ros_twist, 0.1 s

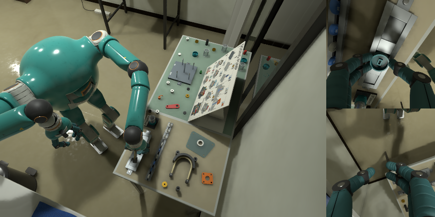R 417 -204 222, 0 0 -100, 0 100 0, 21, tips 0 -20 145, 12 18 146, -12 18 146. L 589 -25 34, -8 5 -99, -78 -62 3, 30, tips 0 23 146, 12 -23 146, -12 -24 147. Base. Camera 889 -181 965, -33 38 -86, 76 65 0

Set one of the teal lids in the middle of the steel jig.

right_twist: {linear: {x: 0.000, y: 0.000, z: 0.000}, angular: {x: 0.00, y: 0.00, z: 0.00}}
right_gripper: {position: 0.022}
right_thumb: {thumb_x: 0.000, thumb_y: 0.000, thumb_z: 0.000}
right_index: {index_x: 0.000, index_y: 0.000, index_z: 0.000}
right_middle: {middle_x: 0.000, middle_y: 0.000, middle_z: 0.000}
left_twist: {linear: {x: -0.016, y: 0.002, z: -0.003}, angular: {x: -0.08, y: -0.24, z: -0.01}}
left_gripper: {position: 0.015}
left_thumb: {thumb_x: 0.000, thumb_y: 0.000, thumb_z: 0.000}
left_index: {index_x: 0.000, index_y: 0.000, index_z: 0.000}
left_middle: {middle_x: 0.000, middle_y: 0.000, middle_z: 0.000}
cmd_vel: {linear: {x: 0.000, y: 0.000}, angular: {z: 0.00}}
